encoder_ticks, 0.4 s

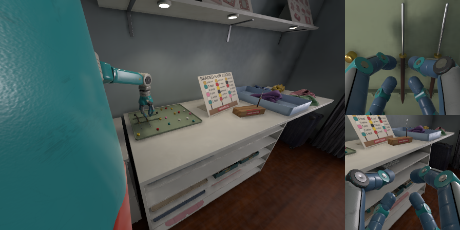R joints 5 29 -73 109 -86 -42 -124, 320 -29 147, 85 53 -1, 38 -61 -70, 30, tips 0 -22 123, 22 0 123, 0 21 123, -22 0 123. L joints 11 64 -11 53 -111 75 -168, 329 706 70, 0 1 -100, -78 -62 -1, 24, tips 0 19 123, 19 0 123, 0 -19 123, -19 0 123. Torso joints 564. Base. Head 58 28. Camera 124 78 406, 47 75 -47, 85 -53 0
2101,2383,1222,3284,1068,1566,642,30,0,-22,123,22,0,123,0,21,123,-22,0,123,2171,2773,1924,2648,782,2899,140,24,0,19,123,19,0,123,0,-19,123,-19,0,123,564,0,0,2048,2709,2366

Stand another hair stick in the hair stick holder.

2102,2383,1223,3283,1068,1566,642,29,0,-22,123,21,0,123,0,21,123,-21,0,123,2188,2750,1907,2604,774,2874,114,25,0,19,123,18,0,123,0,-19,123,-20,0,124,564,0,0,2048,2709,2366
